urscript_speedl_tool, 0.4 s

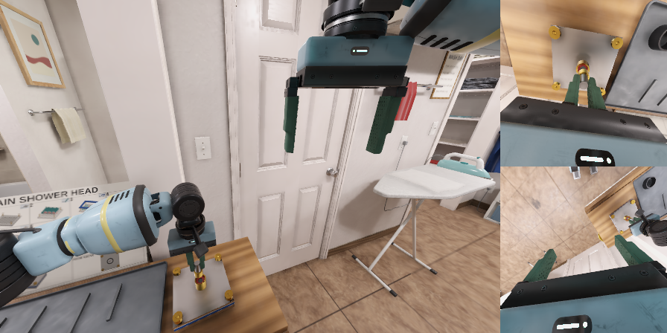R 117 57 234, 0 100 0, -100 0 3, 110. L -148 426 335, 0 100 0, -95 0 -32, 16. Base. Camera 544, 0 36 93, 100 0 0

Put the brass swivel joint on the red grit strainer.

speedl(in_tool([0.000, 0.000, 0.000, 0.00, 0.00, 0.00]), a=5) # right
rq_move(0) # right
speedl(in_tool([-0.001, -0.006, 0.008, -0.01, 0.00, 0.02]), a=5) # left
rq_move(254) # left
set_base([0.000, 0.000, 0.000])
